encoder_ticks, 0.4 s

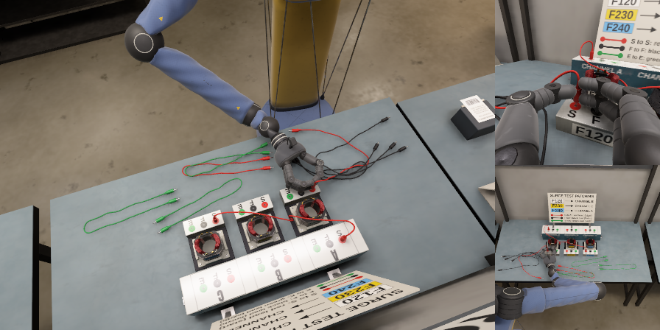R joints 48 53 -105 105 52 -16 143, 791 -195 73, 91 41 -6, 41 -91 3, 3, tips 0 -13 159, 15 11 160, -15 13 161. Torso joints 857. Base. Camera 1164 -423 992, -46 2 -89, 14 99 -5
2599,2648,849,3243,2640,1870,3670,3,0,-13,159,15,11,160,-15,13,161,857,0,0,2048

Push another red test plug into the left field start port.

2593,2642,847,3229,2645,1875,3673,0,0,-1,151,15,2,154,-15,1,154,857,0,0,2048
